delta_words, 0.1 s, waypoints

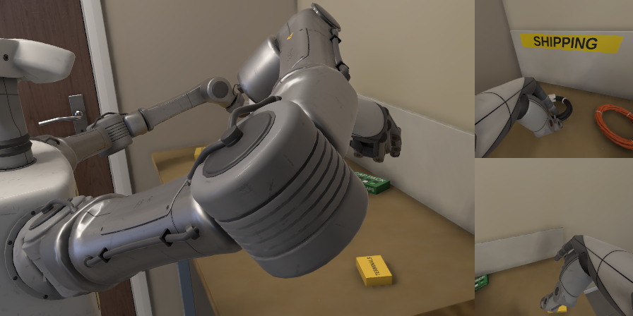R 179 272 788, 17 79 59, 96 0 -28, 55, tips 11 2 134, 16 99 135, 7 47 80, -11 44 71. L 77 454 1501, 43 84 -34, -63 0 -78, 3, tips 16 -35 135, 17 -62 137, 7 -47 73, -11 -44 64. Base. Camera 506, -3 32 95, 100 9 0

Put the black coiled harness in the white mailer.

R near 1 tipaway 0 close 1t500500500i500500500m500500500r500500500 L left 3 up 26 near 1 tipaway 0 close 3t502479493i504521492m500500498r500499498 B500500500
